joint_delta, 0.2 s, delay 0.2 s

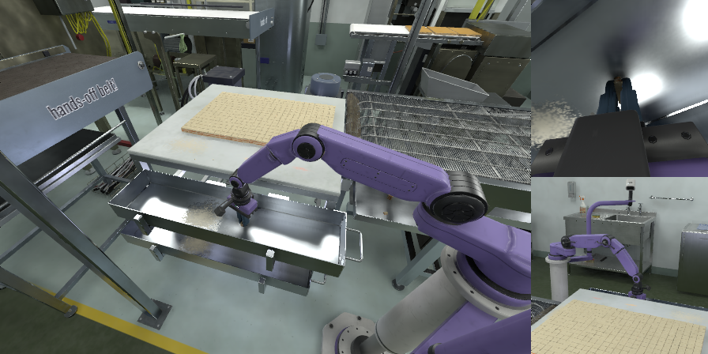R joints -21 -16 76 62 0 41 102, 516 337 761, 0 0 -100, -91 -42 0, 9. Camera 53 500 1432, 64 -35 -68, -48 -88 0

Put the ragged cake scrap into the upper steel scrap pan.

R498503516488500495498501
